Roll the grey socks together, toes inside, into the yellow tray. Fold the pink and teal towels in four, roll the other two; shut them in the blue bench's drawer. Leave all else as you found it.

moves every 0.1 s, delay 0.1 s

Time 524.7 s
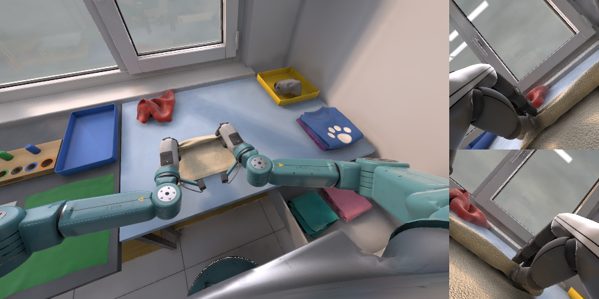C554 R494612346466571561472430566002t515535625i521552626m503552626e590586291 L456612332486571569521570432000t516463624i521447626m505450626e403573256 E480554

R501506498497500499500 L500506497497500499500
R500504499498500499500 L500504499498500499500
R500502500
hold
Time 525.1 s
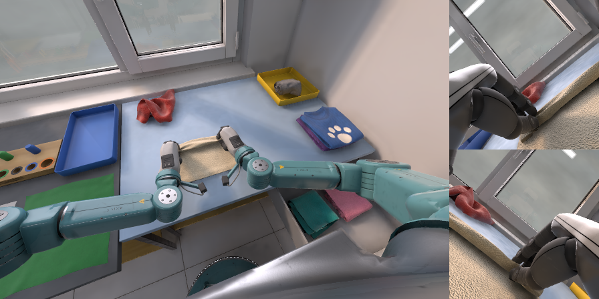C554 R494614345466573559471432568002t515535625i521552626m503552626e590586291 L456614331487574566522567429000t516463624i521447626m505450626e403573256 E480554

hold
hold
R500500500495501497500t501512497i499491497m501496498 L500502499494499499500t500490497i499508497m500503498
R501501499490501495500t501504498i500500499m501503498e498492511 L500502499489499498500t500498499i500500499m499495499
R501501498488501494500t501495499i500511500m500512499 L500501499487499497500t499507500i500488501m499486501
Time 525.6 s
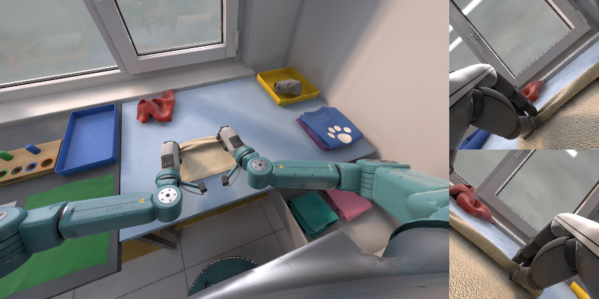C554 R495615345467574558471433568002t515535625i521552626m503552626e590586291 L456614331487575565522566429000t516463624i521447626m505450626e403573256 E480554

R501501498488501494500t500492499i500514500m500512499 L500501498487500497500t499510500i500486500m500486500
R500500498488500494500t500492500i500512498m500511500 L500500499487500497500t499511500i499487499m500488499
R500499498488500494500t500492501i500508499m500505500 L500500499487500497500t500509500i499493498e497489505
R501500499488500495500t500492501i500503499 L501500499488500496500t500508501i500499499m500498500
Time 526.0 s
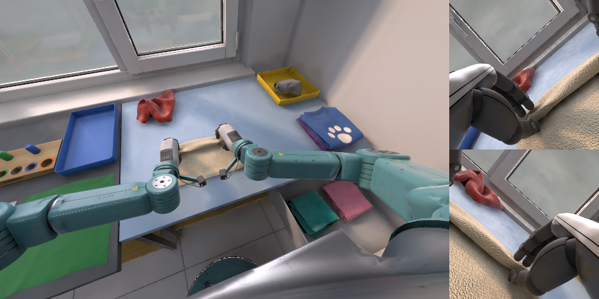C554 R495615343475587543466450580018t515531623i521564626m504565625e589582296 L456615329490587548526549417019t515468624i521434626m504435626e401570257 E480554

R500500499488500495500i500501500 L501500499488500496500t500508501i500502500
R500500499488500495500t500494501 L500499499487500496500t500503501i500499500m500499500
R500499499488500495500t500497501i500501500 L500499499487500496500t500496500i500501500m500501500
R500498499488500495500t500504500i500498500m500498500 L500499499488500496500t501490498i500503499m500502499
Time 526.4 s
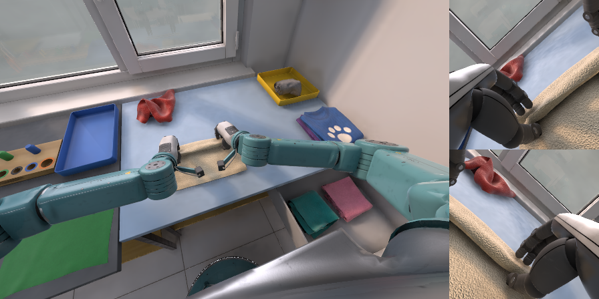C554 R495615342482594530463465586025t515527624i521567625m504567625e587579300 L457615328495594534528534410025t515473624i521433625m504433625e400566259 E480554

R500498499488500495500t500509498i500495499m500497499 L500498499489500496500t501489498i500505499m500503499e500490505
Rt501511498i500494499m500497499 L500498500493500498500
R500499501497500499500t500507498 Lt500498500i500501500
Rt500501500i500499500 Lt499502500
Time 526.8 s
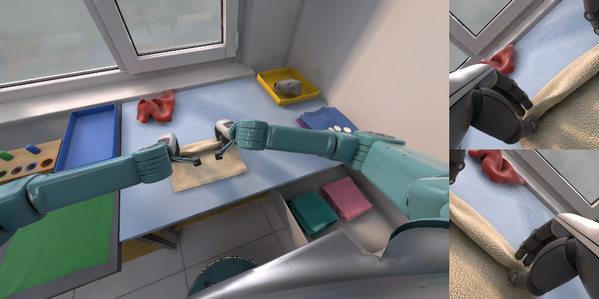C554 R496615341488598514462483591018t515532623i521564625m504565625e584576304 L457615327500598517529517406014t516464623i521436624m504434624e400563260 E480554

R500500500t499497501i500501500 L500500500500500500500t499503501i500499501
Ri500502501 L500500500t499503501m500500501
Rt500497501m500500501 Lt500503501i500498500
Rt500497501i500502501 Li500499500
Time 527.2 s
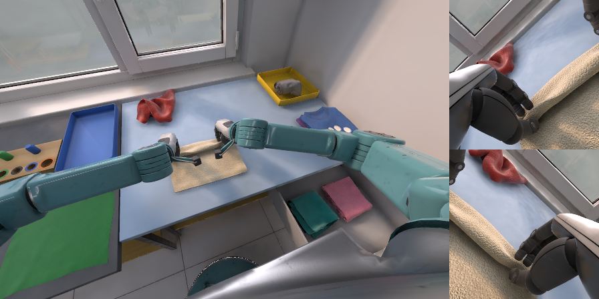C554 R496615341489599512461484591014t515534623i521562624m504564624e584576304 L457615327500599516529516406015t516465623i521435625m504435624e400563260 E480554

hold
Rm500499500
hold
R500498501497500499500 L500498501497500499500
R500494502494500497500e495491509 L500494502493500498500t500501501
R498490504489500495500 L499490504488500496500
